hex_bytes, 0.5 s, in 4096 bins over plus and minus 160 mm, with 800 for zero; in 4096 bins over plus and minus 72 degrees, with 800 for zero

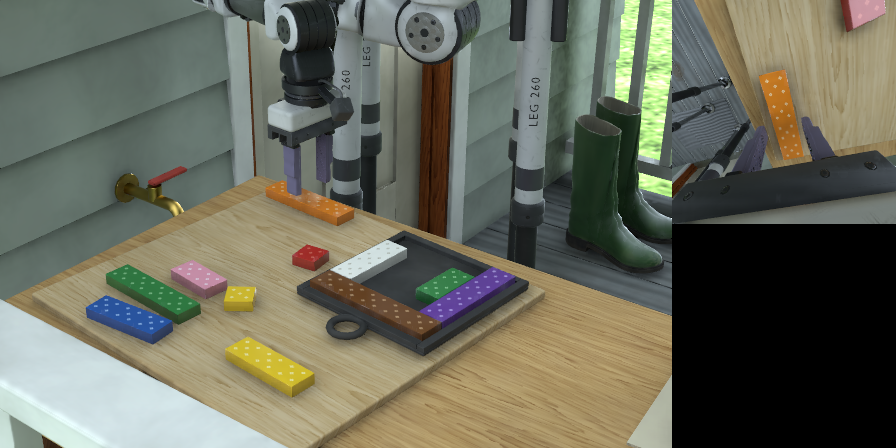R -45 665 1435, -1 100 0, -68 -1 -73, 48. Camera 720, 0 46 89, 100 1 0

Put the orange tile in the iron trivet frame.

8048019028008008008F9
